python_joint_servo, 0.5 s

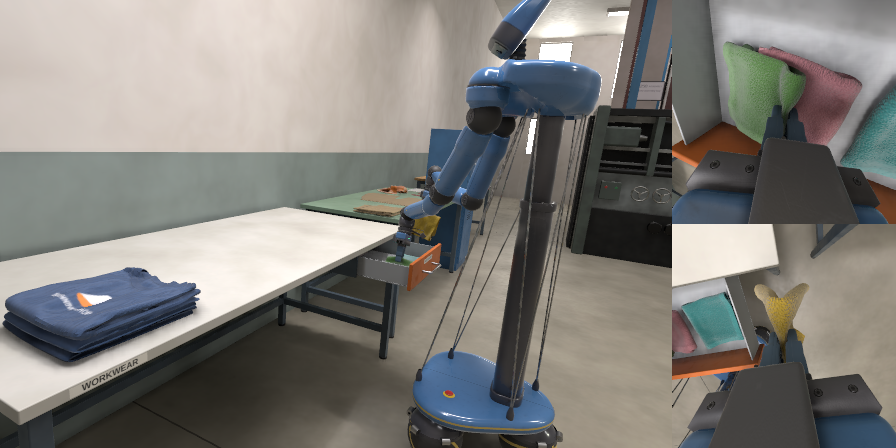R joints 37 12 102 5 -109 -36, 440 -470 897, 13 0 -99, 1 -100 0, 11. L joints -46 31 40 -13 -85 49, 429 -80 724, 0 32 -95, 0 -95 -32, 8. Torso joints 702. Base. Camera -183 1731 1266, 46 -86 -20, -87 -48 7
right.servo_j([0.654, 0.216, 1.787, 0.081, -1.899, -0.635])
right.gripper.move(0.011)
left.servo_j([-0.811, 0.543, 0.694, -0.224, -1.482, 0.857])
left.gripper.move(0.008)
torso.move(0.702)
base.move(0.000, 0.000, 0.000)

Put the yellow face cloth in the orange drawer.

right.gripper.move(0.006)
left.servo_j([-0.813, 0.537, 0.715, -0.210, -1.474, 0.857])
left.gripper.move(0.046)
